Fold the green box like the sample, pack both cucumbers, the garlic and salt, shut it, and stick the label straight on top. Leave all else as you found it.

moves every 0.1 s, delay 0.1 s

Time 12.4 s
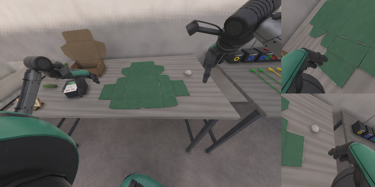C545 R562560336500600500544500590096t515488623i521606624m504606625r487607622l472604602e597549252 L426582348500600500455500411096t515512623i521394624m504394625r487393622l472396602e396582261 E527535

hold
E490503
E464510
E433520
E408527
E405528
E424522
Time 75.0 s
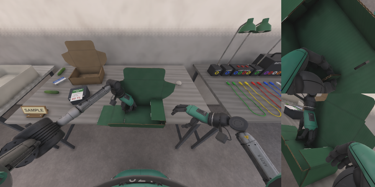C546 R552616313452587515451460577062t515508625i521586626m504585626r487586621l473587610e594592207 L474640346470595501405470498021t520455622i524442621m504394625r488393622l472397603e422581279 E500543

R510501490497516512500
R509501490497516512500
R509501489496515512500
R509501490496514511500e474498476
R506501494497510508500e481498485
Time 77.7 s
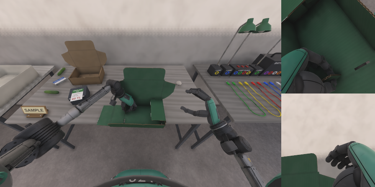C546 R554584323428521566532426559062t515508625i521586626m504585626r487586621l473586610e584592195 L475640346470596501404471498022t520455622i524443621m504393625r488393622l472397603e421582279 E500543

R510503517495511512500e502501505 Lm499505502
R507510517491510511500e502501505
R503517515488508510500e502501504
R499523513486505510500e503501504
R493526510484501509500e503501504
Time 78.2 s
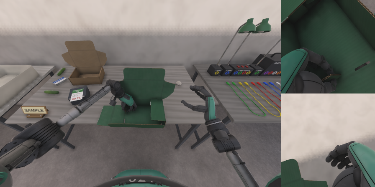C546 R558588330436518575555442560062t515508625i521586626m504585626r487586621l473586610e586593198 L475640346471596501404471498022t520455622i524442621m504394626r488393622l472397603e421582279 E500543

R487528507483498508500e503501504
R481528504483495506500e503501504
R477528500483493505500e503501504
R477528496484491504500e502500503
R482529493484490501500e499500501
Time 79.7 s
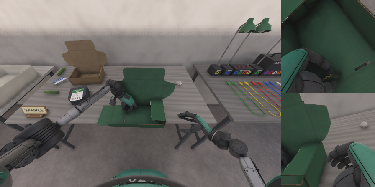C546 R556622310420556521516485598062t515508625i521586626m504585626r487586621l473586610e580594194 L475640346471596501404471498022t520455622i524442621m504394626r488393622l472397603e421582279 E500543

R505500490502494499500e497499497
R503500494501496499500e498500499
hold
R500501501
hold
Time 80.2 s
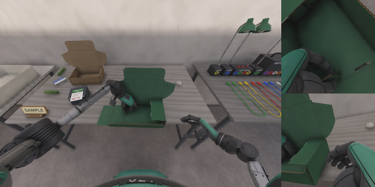C546 R558622306419556517509483598062t515508625i521586626m504585626r487586621l473586610e578593193 L475640346471596501404471498022t520455622i524442621m504394626r488393622l472397603e421582279 E500543

hold
R488503509503502495500t500495500i500505500m500506500r500505500l500506498
R476506517507504489500t500489500i500511500m500511500r500511500l500510496
R468507521509506486500t500488500i500512500m500512500r500511500e491502500
R468507521509507486500r500508500l499507497e494501500
R469507520509507487500l499506497e495503502
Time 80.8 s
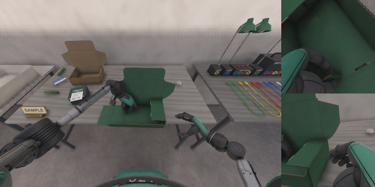C546 R549625312429565527511472595085t515497625i521598626m504597626r487597622l473593608e575595193 L475640346471596501404471498022t520455622i524442621m504394626r488393622l472397603e422582279 E500543

R470507520508507489500l499506497e490507505
R474505519504505493500l499505498e488509509
R480503519501504497500e488509513
R489502520e497509516
R496501520e505507518
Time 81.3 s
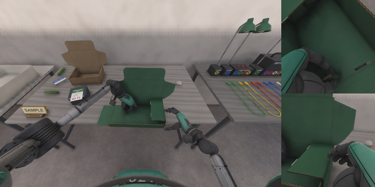C546 R536627323441571539516463591088t515495625i521599626m504598626r487599622l472599605e571599199 L475640346471596501404471498022t520455622i524442621m504394626r488393622l472397603e422582279 E500543

R500501514e507504513
Re503501505
R500501503
hold
Rt499502500
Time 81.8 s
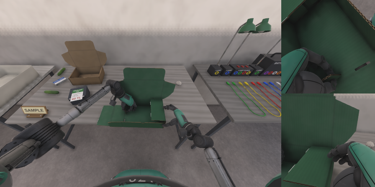C546 R536627326441571539516463591090t515494624i521599626m504598626r487599622l472599605e572600202 L475640346471596501404471498022t520455622i524442621m504394626r488393622l472397603e421582279 E500543

R498502503498500497500t499503500e498502502
R494502505495499493500e495505508
R491502506493498489500e495506513
R491502506492497487500t500503501e499506516
R491503505492496486500e505505518
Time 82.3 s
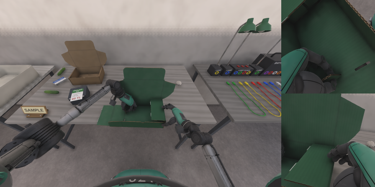C546 R534627327449579533510467594090t514494624i521599626m503599625r487599622l472599605e571602206 L475640346471596501404471498022t520455622i524442621m504394626r488393622l472397603e421582279 E500543

R492505505491495486500e506505520
R493506504492496488500e504504518
Re502502511
Rt500504501m502500502
Rm503500502
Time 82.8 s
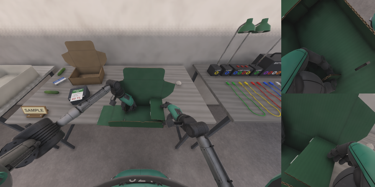C546 R533627328463589526502473596090t515494624i521599626m502599624r487599622l472599605e572603211 L475640346471596501404471498021t520455622i524442621m504394626r488393622l472397603e421582280 E500543

hold
Rm503499502
R496508502499499506500m503499502 L497513500499501505500
R498507501502500512500m504499503 L497512500499501507500
R501506500504501515500t501504500 L497511500499502508500m500499498
R502505500504502514500t501504500 L497511500499502509500m500497498
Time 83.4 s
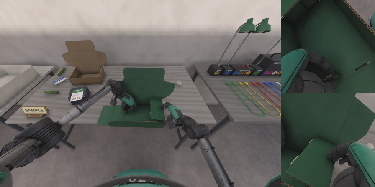C546 R534627327456584530506469595090t515495625i521599626m504601626r487599622l472599605e573601207 L475640346468595502405468499022t521455622i524442622m504395626r488393622l472397603e422581280 E500543

R502504501502501510500t501506501i500498501m500498500r500496500l500497501 L497510500499502509500m501497498
R500503501500500504500t500512502i500494501m498496499 L498510501499501509500m502498500
R496503502496498495500t501516502i500492501m498495499l500498501 L498510501499501507500m502499502
R493503503493497489500t501512502 L497510500m503505504
R493504505492496486500t501509501r500498500l500499501
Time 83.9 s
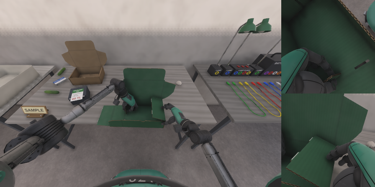C546 R534627327451581532509468594081t515501625i521593627m505602625r487595622l472596606e574601207 L475640346462592503407462500023t521455623i524442622m504394623r488393622l472397603e424581282 E500543

R493505505492496487500t501506500i500500499m500495501
R495506504493496491500t500504500i500502500
Rt500502500i500503500m500497502
Rt499500500i500503500
Rt499499500i500502500m501498502
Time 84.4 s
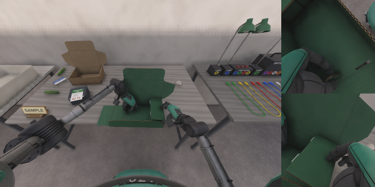C546 R533627328463589526501473596083t516500625i521595626m503600624r487594622l472595607e572603211 L475640346463593503407463500022t521455623i524442622m504395625r488393622l472397603e424581282 E500543

Ri500502499
R497507501499499502500t500499499r500499500l500499500
R499506500503500504500
R500504498507500506500 L495510500499501506500
R501501498510500507500t500498500i500502500r500506500l500505498 L496509500499502509500
R502499498508500506500t499500500i500499500m501497500r500501500l500502499 L497508501499503512500
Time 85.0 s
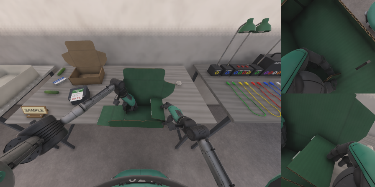C546 R534627327459585533504465594085t515498624i521596625m504600625r487593622l472594607e574601205 L476640346462592503407462500022t521455623i524441622m504395625r488393622l472397603e424580282 E500543

R502500500504501503500r500497500l500498501 L497508501499503513500
R501501501501500501500t500502500 L496508500499503511500
Ri500499500 L495509500499502509500
hold
hold
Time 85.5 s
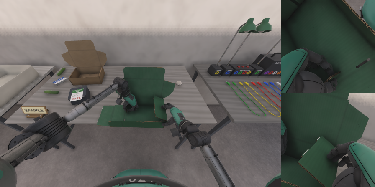C546 R534627326455581539506459591086t516497624i521597625m504598625r487592622l472593608e576600204 L476639347456590504410456503023t522455623i524440622m505396625r488393622l472397603e426579283 E500543

hold
hold
R499501501
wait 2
R498503501
R497506501
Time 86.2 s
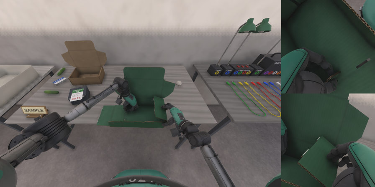C546 R534627326455581539506459591085t516497624i521597625m504598625r487592622l472593608e575600204 L476639347456590504410456503023t522456623i524440622m505396625r488393622l472397603e426579283 E500543

R497508501
R496508501
R495510501
R495511501
R496511502
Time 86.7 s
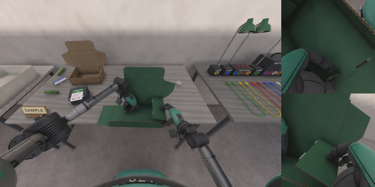C546 R533628326456580540506458590086t515497624i521596625m505599625r488594621l472593608e574600203 L476639347456590504410456503023t522455623i524440622m505396625r488393622l472397603e426579283 E500543

R497510502
hold
hold
hold
R499510502496500496500
R499512502496500491500
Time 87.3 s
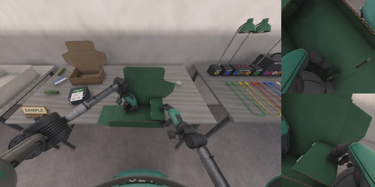C546 R532629326456580541505457590086t515497624i521596625m506600625r489595621l472593608e573600203 L476639347456590505410456503023t522455623i524440622m505395625r488393622l472397603e427579284 E500543

R499514502496500487500e491504503
R499512502496500486500e497503505
R500511502496501485500e500502506
R500511502496501486500e500502507
R500511502496500490500
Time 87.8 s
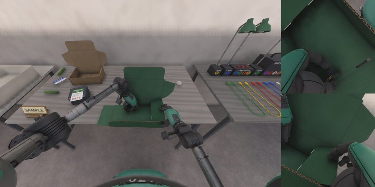C546 R532631326476588541496457590087t516497624i521596625m507602624r487594621l472593608e570601205 L476639347456590505410456503023t522455623i524440622m505395625r488393622l472397603e427579284 E500543

hold
hold
hold
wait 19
R501509501
hold
